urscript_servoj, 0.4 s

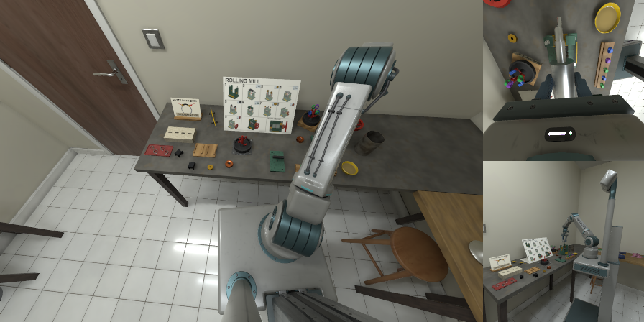R joints 26 43 -21 76 16 63 -130, 539 -380 1025, 0 -1 -100, -99 14 0, 42. Torso joints 568. Base. Camera -7 143 1565, 53 -4 -85, -8 -100 0
servoj([0.4464, 0.7563, -0.3740, 1.3231, 0.2800, 1.1069, -2.2773])
rq_move(158)
set_torso([0.568])
set_base([0.000, 0.000, 0.0000])

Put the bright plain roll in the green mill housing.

servoj([0.4639, 0.7700, -0.3711, 1.3111, 0.2895, 1.0991, -2.2764])
rq_move(182)
set_base([0.000, 0.000, -0.0001])
